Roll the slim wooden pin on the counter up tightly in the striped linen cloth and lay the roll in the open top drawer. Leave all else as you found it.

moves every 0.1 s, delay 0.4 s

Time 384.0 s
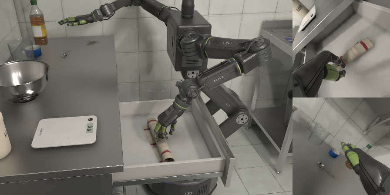C531 R396633659453588496412453490029t556604574i527643597m504653602r482645597l460623585e483597727 L522686495513599502597487520015t515461624i521441625m504422625r488397621l472433609e606602511

L488502499
L488502498
L487501498
L488500499
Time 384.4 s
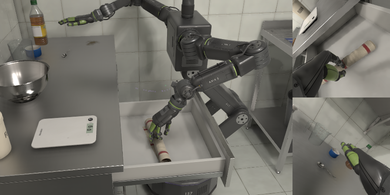C531 R396633659453588496412453490029t556604574i527643597m504653602r482645597l460623585e483597727 L516685494511599502597489520015t515461624i521441625m504422624r488397621l472433609e603604507

L488500499499500500500
L488500498
L488500498
L488501499
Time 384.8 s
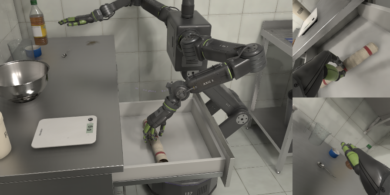C531 R396633659453588496412453490029t556604574i527643597m504653602r482645597l460623585e483597727 L510686493510599502597489520015t515461624i521443625m504420625r488397621l472433609e598605503

L489501499
L490501499
L490500499
L491500498
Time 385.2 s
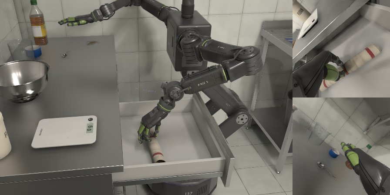C531 R396633659453588496412453490029t556604574i527643597m504653602r482645597l460623585e483597727 L505686491510599502597490520015t515461624i521442625m504420625r488397621l472433609e594607500

L491501499
L491501499
L492501499
L493500499
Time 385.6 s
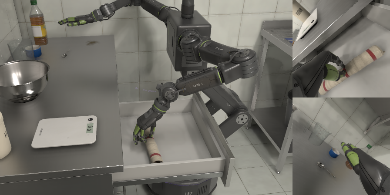C531 R396633659453588496412453490029t556604574i527643597m504653602r482645597l460623585e483597727 L500686491511599502597489520016t515461624i521441625m504420625r488397621l472433609e590608497

L495500499t501500500
hold
hold
hold
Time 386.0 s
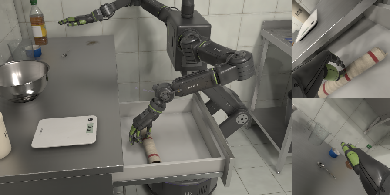C531 R396633659453588496412453490029t556604574i527643597m504653602r482645597l460623585e483597727 L497687490511599502597489520016t515461624i521441625m504420625r488397621l472433609e586609495

hold
hold
L499500501
L498500500
L497500500
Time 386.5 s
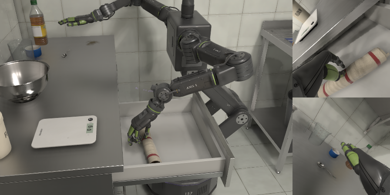C531 R396633659453588496412453490029t556604574i527643597m504653602r482645597l460623585e483597727 L495687490511599502597489520015t515460624i521441625m504420625r488397621l472433609e585610495

L497500500
L497500500
L498500500
Lt500498499
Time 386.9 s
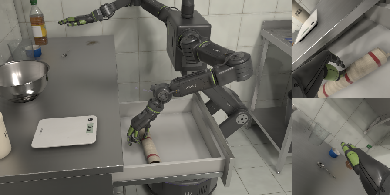C531 R396633659453588496412453490029t556604574i527643597m504653602r482645597l460623585e483597727 L495687489511599502597489520015t515460624i521441625m504420625r488397621l472433609e585610494

L500499501t500496498
L500498501t500498499
L500497501t500502501
L500496501
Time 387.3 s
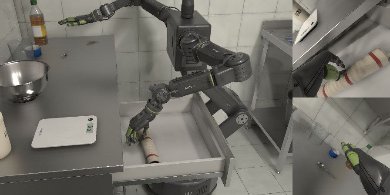C531 R396633659453588496412453490029t556604574i527643597m504653602r482645597l460623585e483597727 L494687489511599502597489520015t515460624i521441625m504420625r488397621l472433609e583610494

L500496501
L500495501
L500493501
L501491501
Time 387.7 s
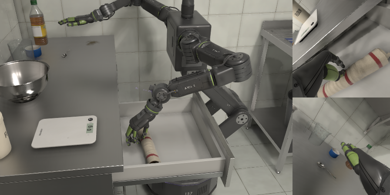C531 R396633659453588496412453490029t556604574i527643597m504653602r482645597l460623585e483597727 L494686489511599502597489520014t515459624i521441625m504420625r488397621l472433609e583610494

L501490501
L502488501
L502488501
L501492501
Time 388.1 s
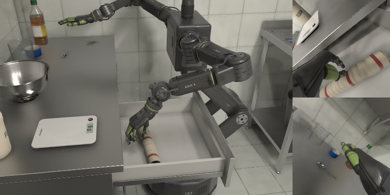C531 R396633659453588496412453490029t556604574i527643597m504653602r482645597l460623585e483597727 L494684489511599502597489520015t515461624i521441625m504420625r488397621l472433609e584610494

hold
hold
hold
L504489501t500521500i500484500m500505500r500523501l500489500
